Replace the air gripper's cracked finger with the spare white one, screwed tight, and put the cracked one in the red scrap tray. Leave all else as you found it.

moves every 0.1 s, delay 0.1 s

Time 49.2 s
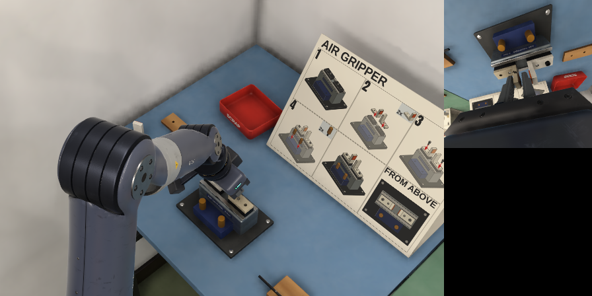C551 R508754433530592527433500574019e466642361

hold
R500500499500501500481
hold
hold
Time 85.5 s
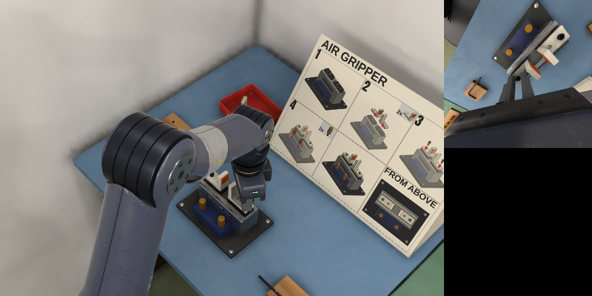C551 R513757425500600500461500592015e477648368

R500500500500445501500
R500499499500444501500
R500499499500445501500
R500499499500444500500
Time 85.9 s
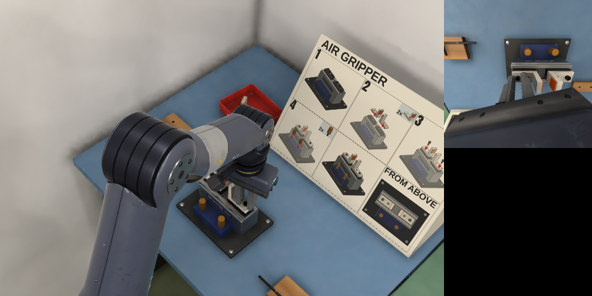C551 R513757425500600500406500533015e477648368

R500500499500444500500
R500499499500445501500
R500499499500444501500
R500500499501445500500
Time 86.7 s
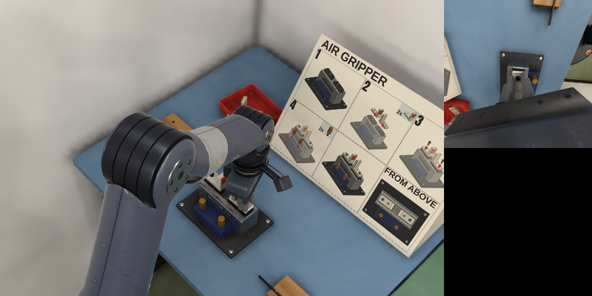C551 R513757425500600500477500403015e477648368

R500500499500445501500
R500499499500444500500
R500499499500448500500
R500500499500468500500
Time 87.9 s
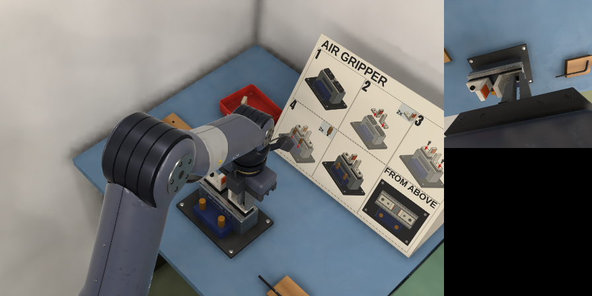C551 R513757425500600500571500430009e477648368

R500499499501524500500
R500499499500544500500
R500499499500553500500
R500499499500556500500
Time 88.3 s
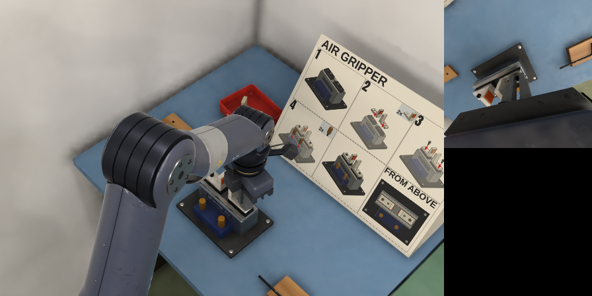C551 R513757425500600500535500406009e477648368

R500499499500557499500
R500499499500556499500
R500499499500555500500
R500499499500555500500
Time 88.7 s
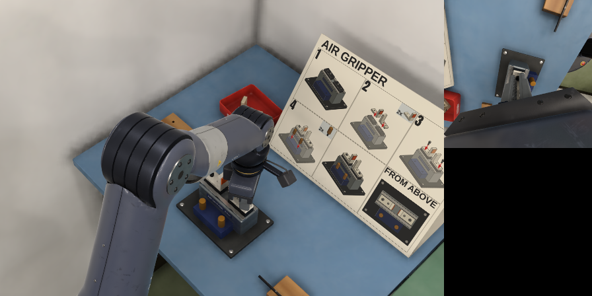C551 R513757425500600500462500407009e477648368

R500499499500556500500
R500499499500556500500
R500499499500556499500
R500499499500556499500
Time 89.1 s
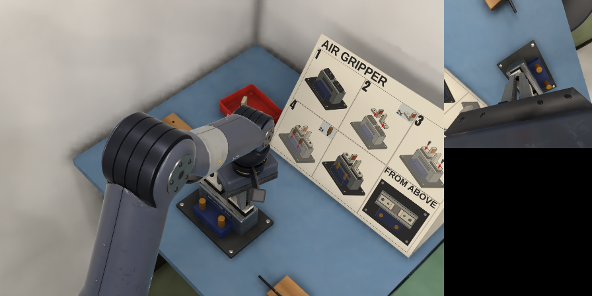C551 R513757425500600500403500476009e477648368

R500499499500556500500
R500499499500556500500
R500499499500555500500
R500499499500555499500
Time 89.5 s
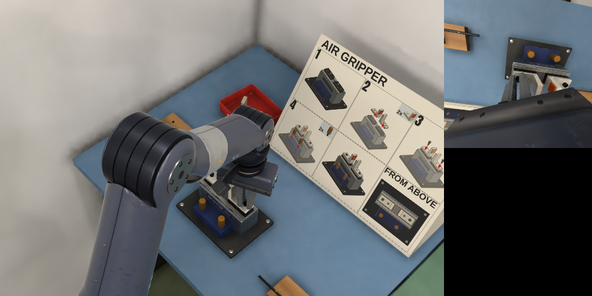C551 R513757425500600500417500555009e477648368

R500499499500556499500
R500499499500556500500
R500499499500555500500
R500499499500556499500
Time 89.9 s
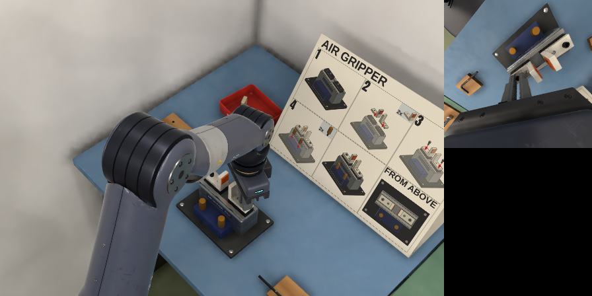C551 R513757425500600500485500599009e477649368

R500499499500555499500
R500499499500556499500
R500499499500556500500
R500499499500556499500
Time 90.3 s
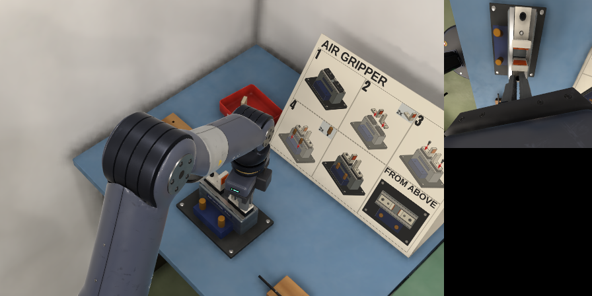C551 R513757425500600499563501578009e477649368

R500499499500556499500
R500499499500556499500
R500499499501555499500
R500499499501553499500
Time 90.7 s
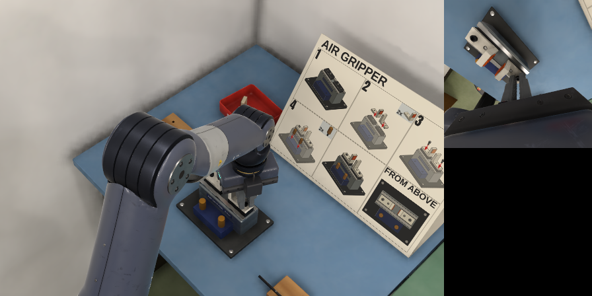C551 R513757425500600500599500516009e477649368

R500499499500533500500
hold
R499499499500502500500
hold
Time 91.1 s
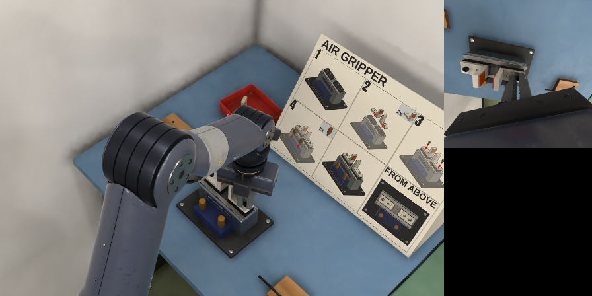C551 R513757425500600500594500466009e477648368

hold
R500499499500476500510
R500499499500453501507
R500498499500445501500
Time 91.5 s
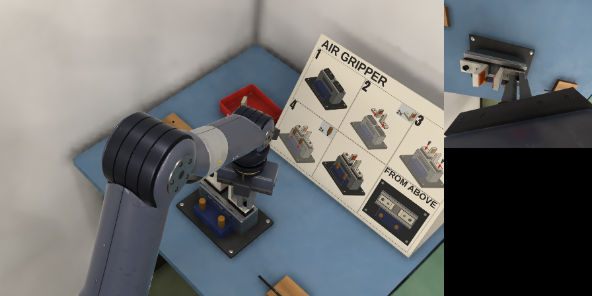C551 R513757425500600500598500478009e477648368

R500499499500445500500
R500499499500444500500
R499499499500444501500
R500499499500444501500
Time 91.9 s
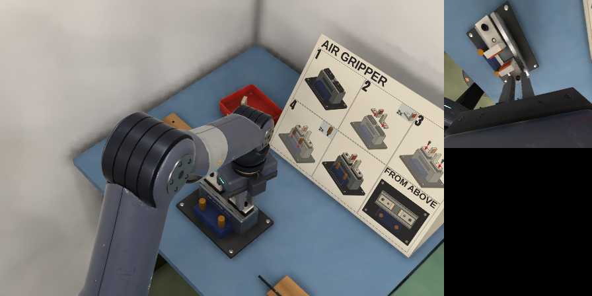C551 R513757425500600500576500566016e477648368

R500500499500444500500
R500500499500445500500
R500499499500444501500
R500499499500445501500
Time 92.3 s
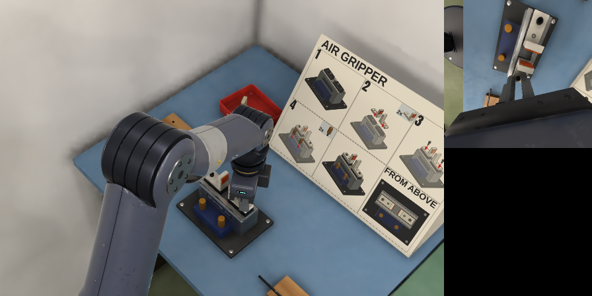C551 R513757425500600500501500600016e477648368

R500499499500444501500
R500500499500444500500
R500500499500445500500
R500499499500444501500
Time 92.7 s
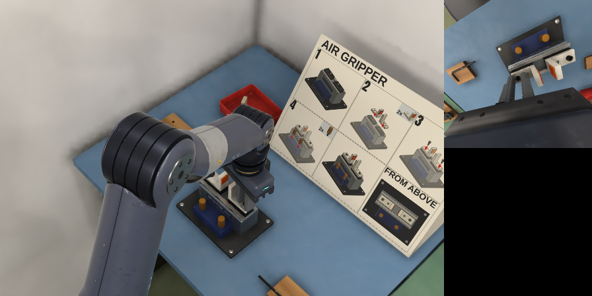C551 R513757425500600500427500568016e477648368

R500499499500444501500
R500500499500444500500
R500500499500444500500
R500499499500444501500
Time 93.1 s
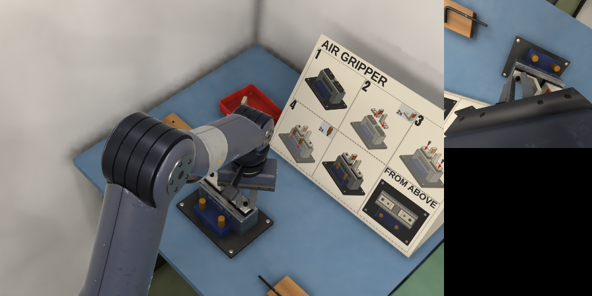C551 R513757425500600500400500502016e477648368

R500499499500444501500
R500499500500445500500
R500499500501444500500
R500500499500444501500
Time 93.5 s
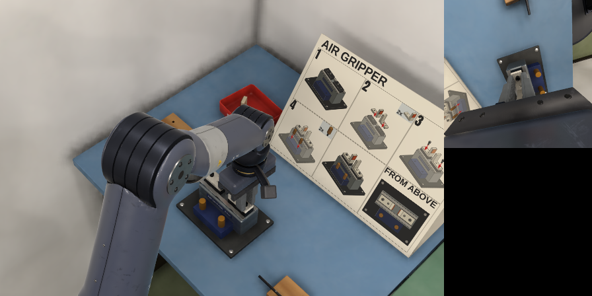C551 R513757425500600500439500421016e477648368

R500500498500444500500
R500500499500444500500
R500500499500445501500
R500500500500444501500
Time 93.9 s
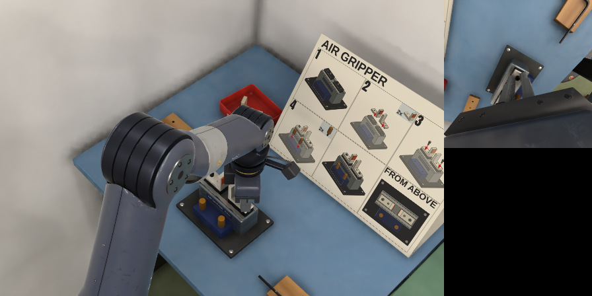C551 R513757425500600500519500402016e477648368

R500499499501449500500
R500499499501468500500
R500499499500488500500
hold
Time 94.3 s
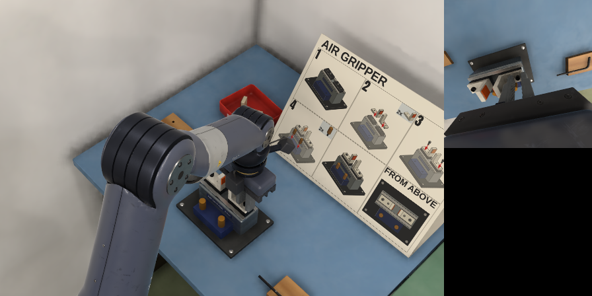C551 R513757425500600500571500429016e477648368

hold
R500500499500501500484
hold
hold
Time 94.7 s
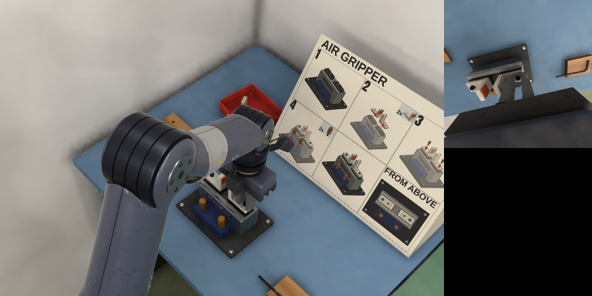C551 R513757425500600500571500429011e477648368

hold
R500499499500512500500
R500499499500534500500
R500499499500550500500
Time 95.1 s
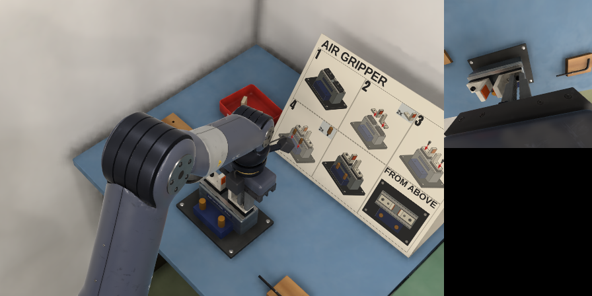C551 R513757425500600500566500425008e477648368

R500499499500556499500
R500499499500556499500
R500499499500555499500
R500499499500555500500
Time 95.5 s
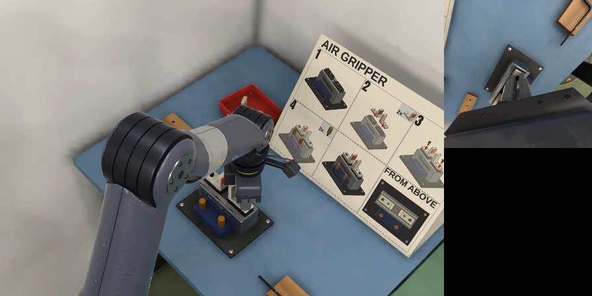C551 R513757425500600500492500400008e477648368

R500499499500556500500
R500499499500556500500
R500499499500555499500
R500499499500555499500
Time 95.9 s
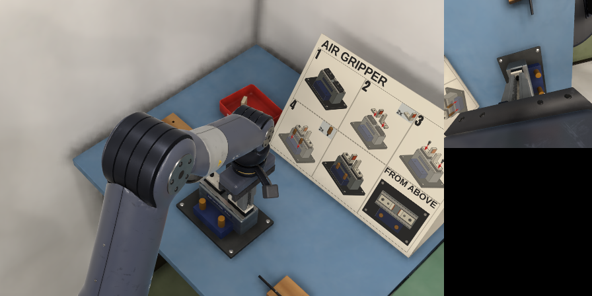C551 R513757425500600500415500447008e477648368

R500499499500556500500
R500499499500556500500
R500499499500555500500
R500499499500556499500
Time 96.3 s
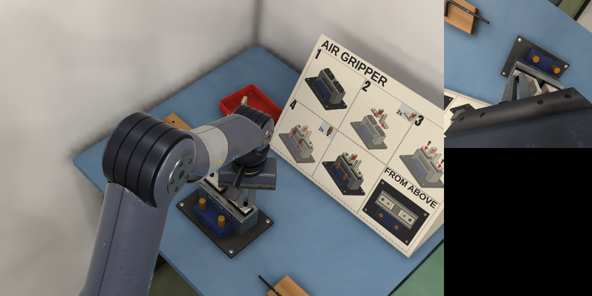C551 R513758425500600500401500517008e477648368

R500499499500557499500
R500499499500556500500
R499499499501556500500
R499499499500555499500
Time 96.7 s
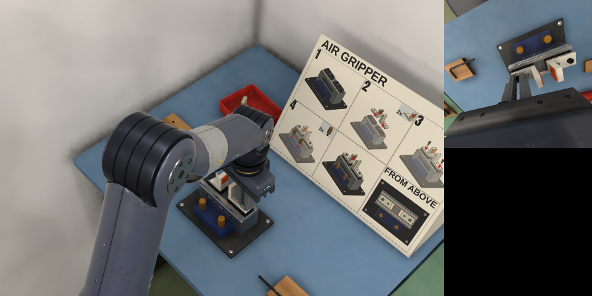C551 R513757425500600500456500590009e477648368

R500499499500556500500
R500499499500556500500
R500500499500556499500
R500500499500555499500
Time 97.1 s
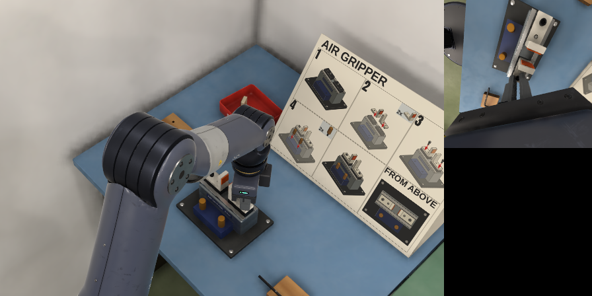C551 R513757425500600500527501596009e477649368

R500500499501556499500
R500499499500556500500
R500499499500556500500
R500499499500556499500
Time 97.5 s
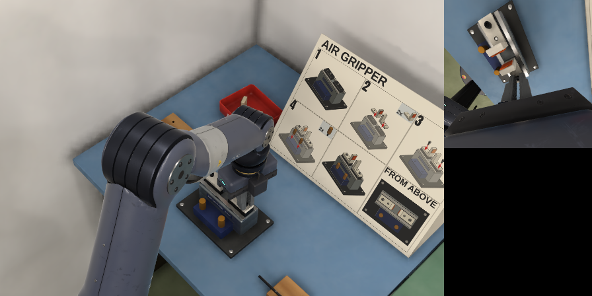C551 R513757425500600500589500545009e477648368

R500499499500556499500
R500500499500543500500
R500500499500521500500
hold
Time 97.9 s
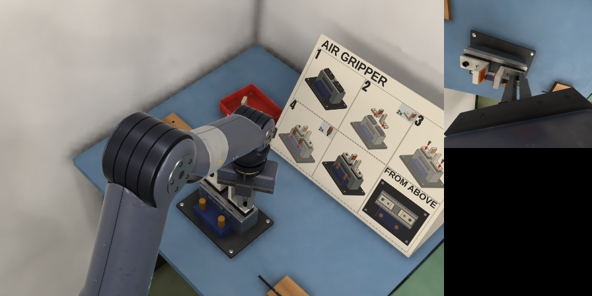C551 R513757425500600500596500471009e477648368

hold
R500500499500500500510
hold
hold
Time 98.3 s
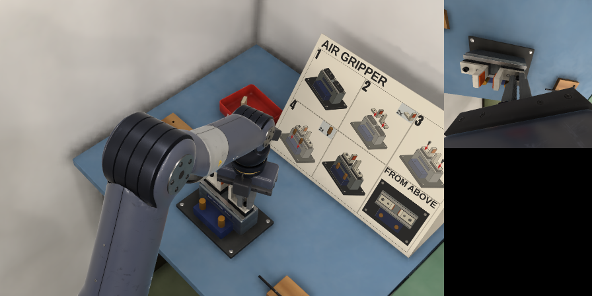C551 R513757425500600500594500466015e477649368

hold
R500497500
R500486500
R499473499
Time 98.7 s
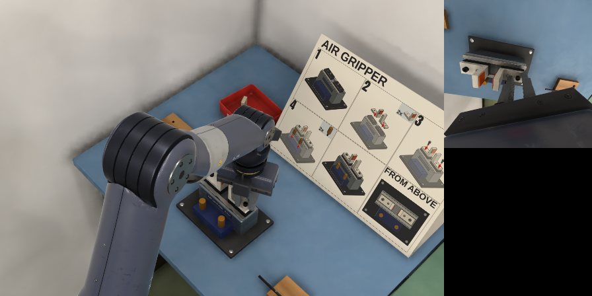C551 R513757425500600500594500466019e477648367

R498463497502497499500
R497459493505494497540
R493460487509488493540
R489465481512482490536
